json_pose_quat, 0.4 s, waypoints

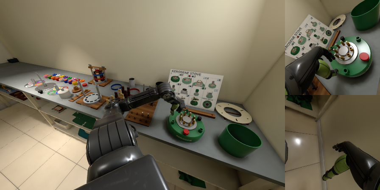R 224 -325 511, -10 -20 -97, 99 7 -12, 96, tips 15 -12 123, 21 106 124, 4 106 125, -13 107 122, -28 104 102. L 427 397 999, 4 2 -100, -99 -11 -4, 35, tips 15 -22 124, 23 -71 125, 6 -71 126, -10 -40 65, -22 -40 58. Base. Head 66 35. Camera 56 82 1438, 33 75 -57, 92 -40 0
{"right": {"position": [0.224, -0.325, 0.511], "rotation": [0.031, 0.672, 0.732, -0.108], "gripper": 0.096, "thumb": [0.015, -0.012, 0.123], "index": [0.021, 0.106, 0.124], "middle": [0.004, 0.106, 0.125], "ring": [-0.013, 0.107, 0.122], "little": [-0.028, 0.104, 0.102]}, "left": {"position": [0.427, 0.397, 0.999], "rotation": [0.019, -0.744, 0.668, -0.008], "gripper": 0.035, "thumb": [0.015, -0.022, 0.124], "index": [0.023, -0.071, 0.125], "middle": [0.006, -0.071, 0.126], "ring": [-0.010, -0.040, 0.065], "little": [-0.022, -0.040, 0.058]}, "base": [0.000, 0.000, 0.000], "head": [1.157, 0.610]}

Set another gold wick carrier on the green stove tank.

{"right": {"position": [0.224, -0.324, 0.511]}, "left": {"position": [0.329, 0.496, 0.968], "rotation": [0.009, -0.854, 0.521, -0.004], "thumb": [0.015, -0.021, 0.124], "middle": [0.007, -0.071, 0.126], "ring": [-0.010, -0.041, 0.066], "little": [-0.021, -0.040, 0.059]}}
